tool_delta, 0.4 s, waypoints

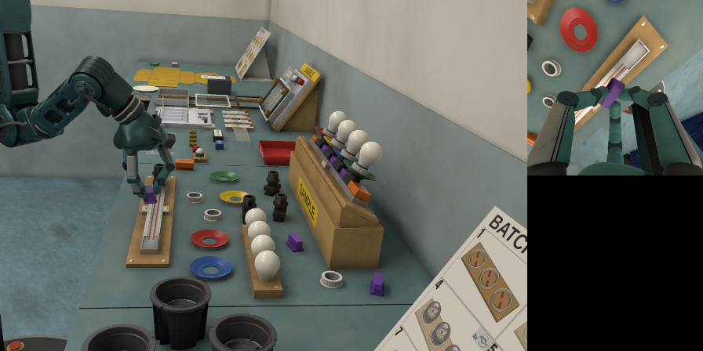R -210 409 989, 10 99 2, -94 10 -33, 15, tips 0 -20 152, 12 7 150, -12 7 150. Base. Camera 1318, 2 34 94, 100 -7 0

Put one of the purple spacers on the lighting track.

R560511546501502523485t500510496i493496496m507496497 B500500500
